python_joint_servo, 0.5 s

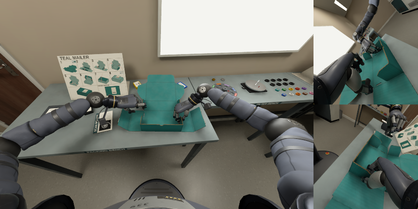R joints 61 43 -71 87 107 -74 -53, 479 -141 875, -23 0 -97, -3 100 1, 0, tips 16 40 123, 21 52 126, 4 52 125, -12 47 121, -27 49 109. L joints 50 55 -62 109 107 -37 -60, 500 96 952, 28 -39 -87, -6 90 -42, 30, tips 16 -16 107, 16 -78 108, 6 -43 74, -10 -40 66, -22 -39 60. Torso joints 701. Base. Head 0 48. Camera 127 1 1411, 67 0 -74, 0 -100 0
right.servo_j([1.065, 0.743, -1.245, 1.510, 1.867, -1.285, -0.928])
right.gripper.move(0.000)
right.move_thumb(0.016, 0.040, 0.123)
right.move_index(0.021, 0.052, 0.126)
right.move_middle(0.004, 0.052, 0.125)
right.move_ring(-0.012, 0.047, 0.121)
right.move_little(-0.027, 0.049, 0.109)
left.servo_j([0.880, 0.964, -1.074, 1.899, 1.873, -0.649, -1.048])
left.gripper.move(0.030)
left.move_thumb(0.016, -0.016, 0.107)
left.move_index(0.016, -0.078, 0.108)
left.move_middle(0.006, -0.043, 0.074)
left.move_ring(-0.010, -0.040, 0.066)
left.move_little(-0.022, -0.039, 0.060)
torso.move(0.701)
base.move(0.000, 0.000, 0.000)
head.move(-0.002, 0.836)

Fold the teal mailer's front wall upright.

right.servo_j([1.058, 0.740, -1.252, 1.500, 1.855, -1.276, -0.938])
right.move_thumb(0.015, 0.068, 0.109)
right.move_index(0.019, 0.031, 0.116)
right.move_middle(0.005, 0.039, 0.117)
left.servo_j([0.776, 0.993, -0.988, 1.884, 2.005, -0.619, -1.241])
left.move_middle(0.006, -0.044, 0.074)
left.move_little(-0.022, -0.039, 0.059)
